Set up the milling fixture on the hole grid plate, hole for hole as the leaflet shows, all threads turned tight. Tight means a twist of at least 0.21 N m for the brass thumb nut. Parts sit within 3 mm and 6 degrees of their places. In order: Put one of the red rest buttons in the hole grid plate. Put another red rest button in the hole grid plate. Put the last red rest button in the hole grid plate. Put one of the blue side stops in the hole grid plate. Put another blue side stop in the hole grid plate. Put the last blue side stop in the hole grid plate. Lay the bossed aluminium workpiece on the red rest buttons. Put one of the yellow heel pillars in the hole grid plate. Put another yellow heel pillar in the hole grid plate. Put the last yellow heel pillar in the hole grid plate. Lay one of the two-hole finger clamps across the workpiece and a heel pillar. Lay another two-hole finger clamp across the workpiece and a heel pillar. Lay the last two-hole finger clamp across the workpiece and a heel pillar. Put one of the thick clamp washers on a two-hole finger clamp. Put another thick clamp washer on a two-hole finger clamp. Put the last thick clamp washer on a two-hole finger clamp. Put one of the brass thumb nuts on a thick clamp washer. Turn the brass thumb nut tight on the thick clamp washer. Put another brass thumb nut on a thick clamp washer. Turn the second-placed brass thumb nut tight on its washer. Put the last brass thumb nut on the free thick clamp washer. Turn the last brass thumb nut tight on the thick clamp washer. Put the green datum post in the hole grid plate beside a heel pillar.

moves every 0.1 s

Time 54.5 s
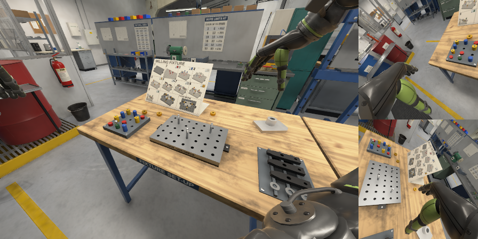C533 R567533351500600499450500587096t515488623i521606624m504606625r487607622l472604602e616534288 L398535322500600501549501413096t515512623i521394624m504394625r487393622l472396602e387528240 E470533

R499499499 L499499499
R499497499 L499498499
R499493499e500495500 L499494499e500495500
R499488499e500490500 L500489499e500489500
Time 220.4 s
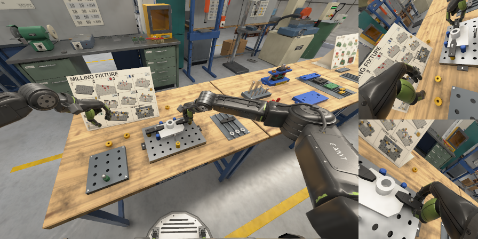C546 R513629370496600498462500593020t515530624i523565625m507565625r490543556l478542551e589567308 L417605347500600500459500409029t515475624i523431625m506431626r490460566l479461560e371549257 E499546

R501500498
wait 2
R501498499
R501499499t500512496i500494498m499494498
Rt500501500i500500501m500499500
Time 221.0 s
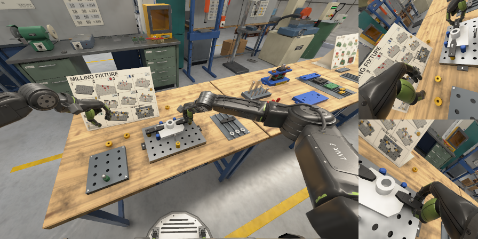C546 R513629370496600498462500593021t515529624i523565625m506565625r490543556l478542551e589568308 L417605347500600500459500409029t515475624i523431625m506431626r490460566l479461560e371549257 E499546

Rt500498500i500502500m500502500
Rt500496500i500504500m500504500
hold
Ri500502500m500502500
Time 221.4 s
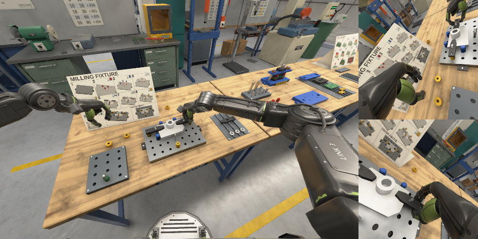C546 R513629370496600498462500593028t515526624i524569625m506569625r490543556l478542551e589568308 L417605347500600500459500409029t515475624i523431625m506431626r490460566l479461560e371549258 E499546

Rt500498500r500498503l501498503
Rr500499503l500499503
R501494499501500499500r500498506l500499504
R501485498502500497500r500499504l500499502
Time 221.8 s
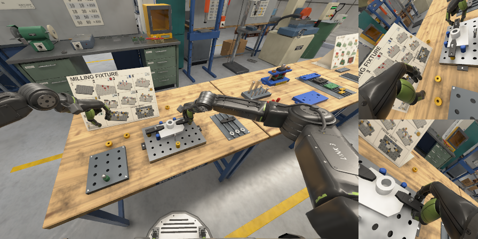C546 R513628370497600499462500593030t514524624i524570625m506569625r490542559l478541554e589567308 L417605347500600500459500409029t515475624i523431625m506431626r490460566l479461560e371549257 E499546

R505481499502500496500l501498504
R512482501r500500502e505487499
R525487503r500500502l501499504e516489493
R539491505r500500502l501500502e524493488
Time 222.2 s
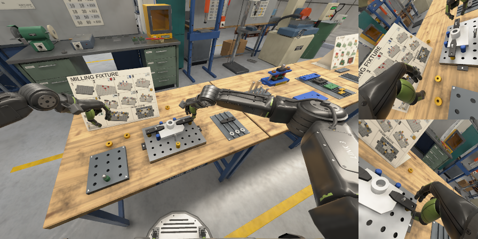C546 R519621371500600501462500593030t514524624i524570625m506569625r490541563l478539558e593563307 L417605347500600500459500409029t515475624i523431625m506431626r490460566l479461560e372549258 E499546

R548497507r500500502
R551500508r500500502
R552503507
R552504508
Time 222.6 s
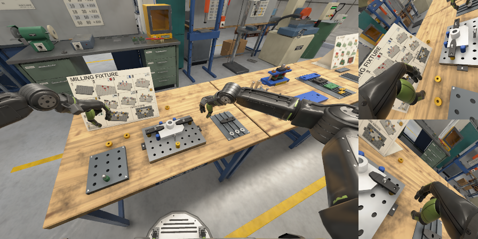C546 R540622375500600501462500593030t514524624i524570625m506569625r490541566l479539559e604563299 L417605347500600500459500409029t515475624i523431625m506431626r490460566l479461560e371549258 E499546

R552505508e519500484
R552505508499501500500e515499487
R551505508e513503487
R550508507e511505488
